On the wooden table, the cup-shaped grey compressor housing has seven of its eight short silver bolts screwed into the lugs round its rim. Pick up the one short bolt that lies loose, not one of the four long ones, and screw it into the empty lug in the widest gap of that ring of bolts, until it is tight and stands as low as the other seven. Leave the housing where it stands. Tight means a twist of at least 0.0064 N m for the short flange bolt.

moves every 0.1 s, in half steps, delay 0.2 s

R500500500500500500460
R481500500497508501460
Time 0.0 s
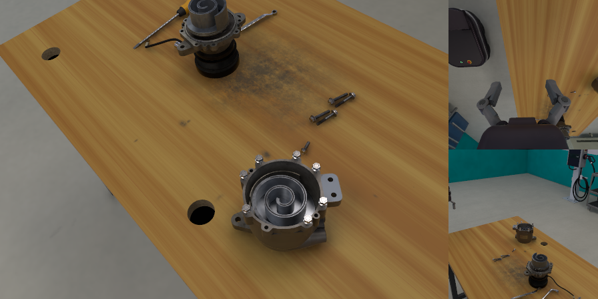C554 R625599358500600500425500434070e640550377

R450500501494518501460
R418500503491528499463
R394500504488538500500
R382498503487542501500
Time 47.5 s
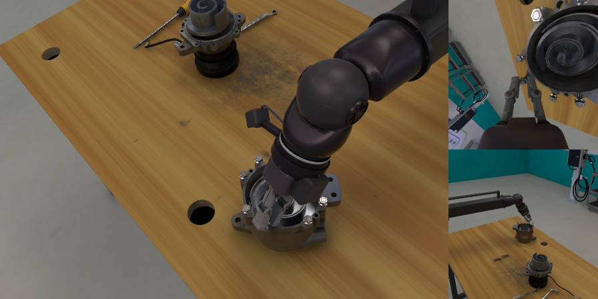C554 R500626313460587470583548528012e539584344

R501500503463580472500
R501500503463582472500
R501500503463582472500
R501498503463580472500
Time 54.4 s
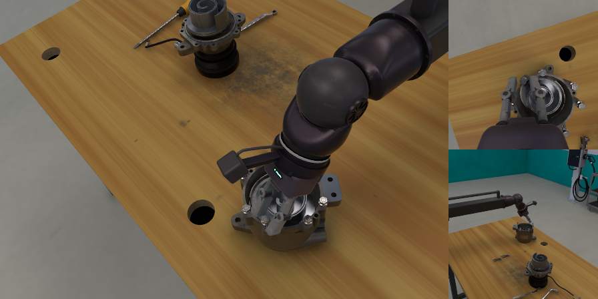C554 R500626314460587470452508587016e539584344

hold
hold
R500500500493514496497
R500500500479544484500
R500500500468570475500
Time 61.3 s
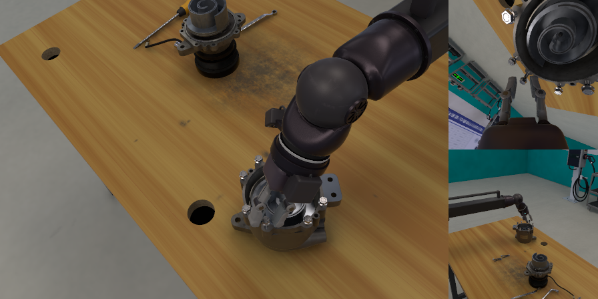C554 R500626314460587470582548531022e539584344

R500498500537418528500
R502498501537418528500
R501500503538416529500
R499500502538416529500
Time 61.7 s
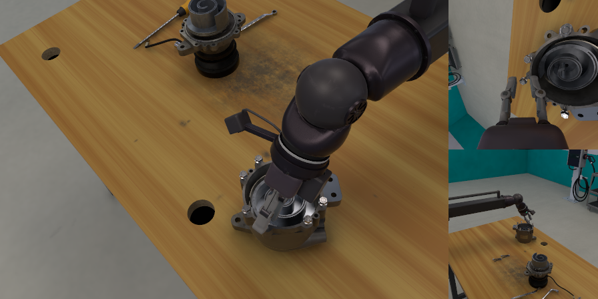C554 R500626314460587470534544583022e539584344

R500500500537418528500
R500500500537420528500
R500500500526442519500
R500500500512476507500
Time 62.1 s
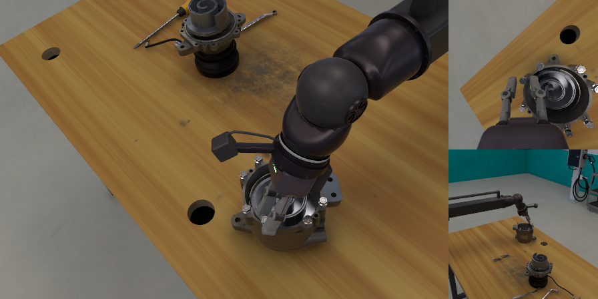C554 R500626314460587470470518594022e539584344

hold
R500498500500500500500
hold
hold
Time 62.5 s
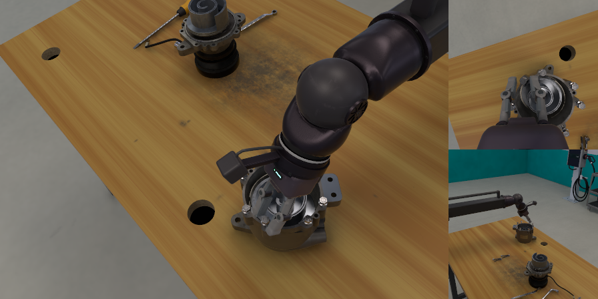C554 R500626314460587471452508588022e539584344

R500502500
R500506500
hold
hold
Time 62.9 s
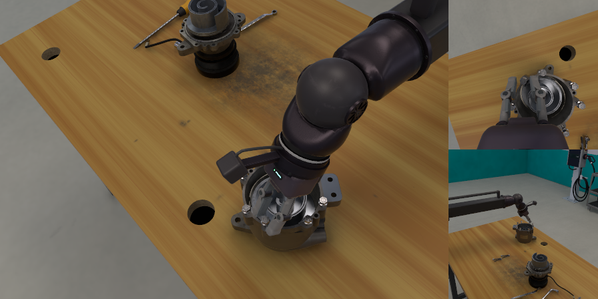C554 R500627314460587471452508587022e539584344

hold
R500500500500500500488
hold
hold
hold
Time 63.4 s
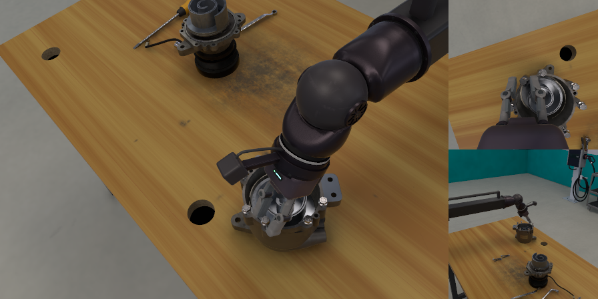C554 R500627314460587471452508588020e539585344

R500500500497506498497
R500500500483534489500
R500500500471564479500
R500500500465578473500
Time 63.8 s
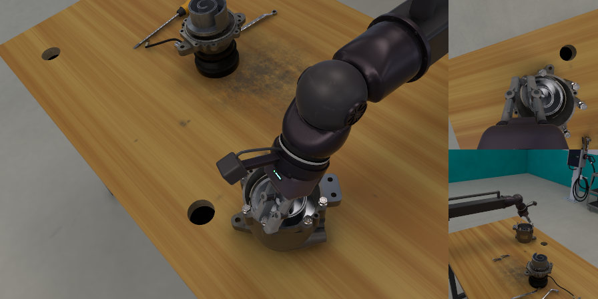C554 R500627314460587470457511590012e539585344

R499498502463580472500
R499498502463582472500
R499498502463582472500
R501500503462580474500
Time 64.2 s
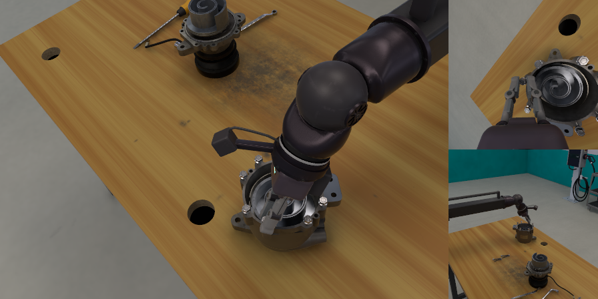C554 R500627313461587470517538591012e539585344

R501500503462582474500
R501500503463582472500
R501500503463580472500
R502500504463580472500
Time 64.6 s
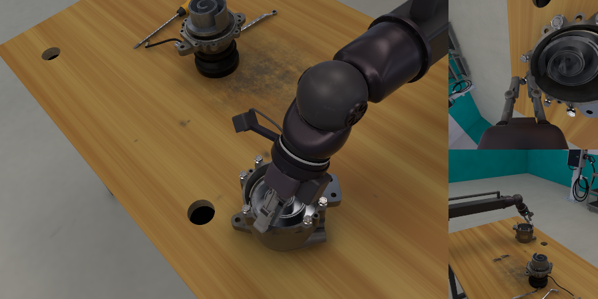C554 R500627313460587470576550542012e539585344

R502500504463582472500
R502500504464582470500
R502500504464580470500
R502500504463580472500
